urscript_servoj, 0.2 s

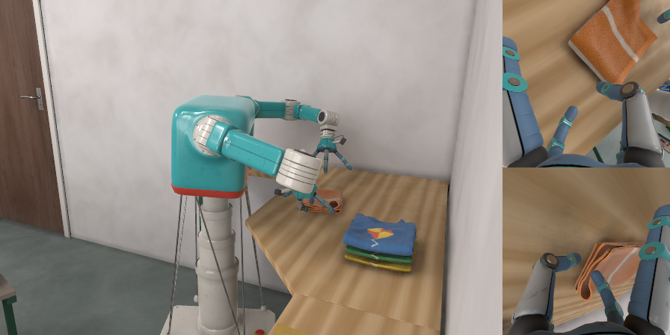R joints 69 59 -81 137 53 -54 46, 344 -98 37, 23 47 -85, 51 69 52, 23, tips 0 -18 123, 95 0 109, 0 18 123, -96 0 108. L joints 68 61 -61 111 -81 70 -36, 424 153 94, -6 -43 -90, -12 -89 43, 40, tips 0 27 123, 96 0 109, 0 -26 123, -92 0 112. Torso joints 367. Base. Camera 240 -1456 564, -7 96 -28, 100 7 0
servoj([1.2068, 1.0320, -1.4171, 2.3976, 0.9211, -0.9432, 0.8029]) # right
rq_move(208) # right
set_thumb([0.000, -0.018, 0.123]) # right
set_index([0.095, 0.000, 0.109]) # right
set_middle([0.000, 0.018, 0.123]) # right
set_ring([-0.096, 0.000, 0.108]) # right
servoj([1.1835, 1.0566, -1.0637, 1.9440, -1.4083, 1.2231, -0.6357]) # left
rq_move(175) # left
set_thumb([0.000, 0.027, 0.123]) # left
set_index([0.096, 0.000, 0.109]) # left
set_middle([0.000, -0.026, 0.123]) # left
set_ring([-0.092, 0.000, 0.112]) # left
set_torso([0.367])
set_base([0.000, 0.000, 0.0000])

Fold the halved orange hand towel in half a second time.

servoj([1.2849, 1.0746, -1.4297, 2.3694, 1.0739, -0.9023, 0.6448]) # right
rq_move(221) # right
set_thumb([0.000, -0.014, 0.121]) # right
set_middle([0.000, 0.012, 0.121]) # right
set_ring([-0.096, 0.000, 0.109]) # right
servoj([1.1842, 1.0575, -1.0630, 1.9443, -1.4075, 1.2236, -0.6357]) # left
set_index([0.095, 0.000, 0.109]) # left
set_ring([-0.096, 0.000, 0.108]) # left
set_base([0.000, 0.000, 0.0005])
